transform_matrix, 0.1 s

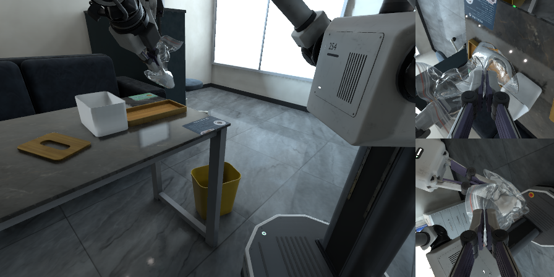R 605 -68 1071, -29 71 -64, 24 -59 -77, 2. L 593 -5 1014, -16 -71 -68, 49 55 -68, 2. Camera 479 547 1096, -3 -89 -45, -100 2 4
right matrix: 0.926 0.241 -0.292 0.605 0.378 -0.594 0.710 -0.068 -0.002 -0.768 -0.641 1.071; gripper: 0.002
left matrix: -0.860 0.486 -0.157 0.593 0.440 0.548 -0.712 -0.005 -0.260 -0.681 -0.684 1.014; gripper: 0.002

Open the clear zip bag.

right matrix: 0.925 0.241 -0.293 0.605 0.379 -0.591 0.712 -0.070 -0.001 -0.770 -0.638 1.074; gripper: 0.000
left matrix: -0.861 0.483 -0.158 0.592 0.441 0.554 -0.706 -0.001 -0.253 -0.678 -0.690 1.007; gripper: 0.000
